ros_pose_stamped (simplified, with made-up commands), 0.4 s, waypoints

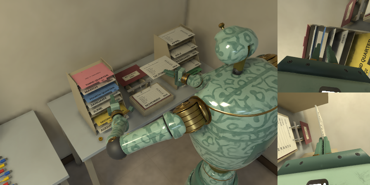R 540 -62 1059, 94 35 -3, 3 0 100, 3. L 580 304 1025, 94 -33 1, 0 -1 -100, 22. Base. Camera -390 722 2041, 62 -38 -69, -57 -82 -6
right_pose: {position: {x: 0.5405, y: -0.0615, z: 1.0595}, orientation: {x: 0.410, y: 0.588, z: 0.575, w: 0.395}}
right_gripper: {position: 0.0032}
left_pose: {position: {x: 0.5795, y: 0.3036, z: 1.0250}, orientation: {x: -0.411, y: 0.573, z: -0.580, w: 0.408}}
left_gripper: {position: 0.0222}
base: {forward: 0.0000, left: 0.0000, turn_left: 0.000}

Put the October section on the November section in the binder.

right_pose: {position: {x: 0.5523, y: 0.0029, z: 0.9505}, orientation: {x: 0.435, y: 0.607, z: 0.556, w: 0.365}}
right_gripper: {position: 0.0000}
left_pose: {position: {x: 0.5973, y: 0.3332, z: 1.0327}, orientation: {x: -0.411, y: 0.573, z: -0.580, w: 0.408}}
base: {forward: 0.0000, left: -0.0001, turn_left: 0.000}
